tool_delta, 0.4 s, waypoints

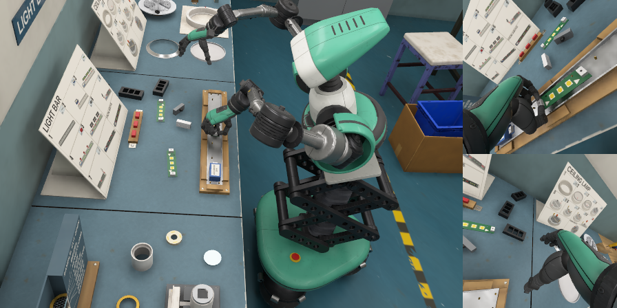R -26 931 1465, 1 100 0, -93 1 36, 96, tips 15 -12 123, 21 106 124, 4 106 125, -13 107 122, -28 104 102. L 68 1047 1159, 1 99 -16, 100 -1 0, 4, tips 18 -32 107, 18 -59 108, 6 -45 63, -10 -43 56, -22 -42 51. Base. Camera 1852, 8 69 71, 99 -12 0

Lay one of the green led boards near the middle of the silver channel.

R500500500 L500501499500497497496t500485492i504516489r500500500l501501501 B500500500
